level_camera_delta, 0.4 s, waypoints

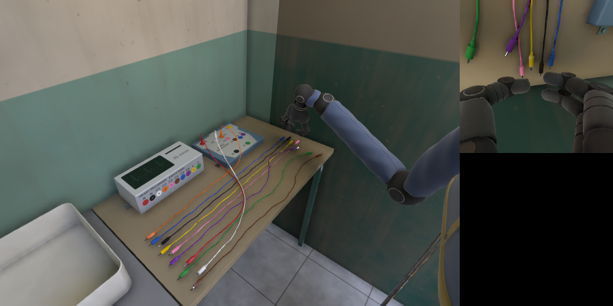R 307 696 1105, 3 92 39, -73 -24 64, 19, tips 0 -22 158, 15 20 160, -15 20 160. Base. Camera 778, -1 60 80, 100 2 0

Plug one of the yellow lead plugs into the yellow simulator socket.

R495521498485499499501t500500500i500500500m500500500 B500500500
